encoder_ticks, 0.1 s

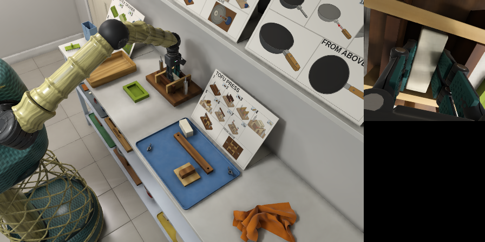R joints 121 4 19 70 -23 -55 -66, 925 -115 84, 0 0 -100, -100 6 0, 33. Torso joints 604. Base. Camera 69 -1203 1187, 44 52 -73, 76 -65 -1
3419,2092,2267,2843,1786,1424,1299,33,604,0,0,2048

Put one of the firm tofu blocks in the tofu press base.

3414,2091,2265,2845,1785,1433,1300,32,604,0,0,2048
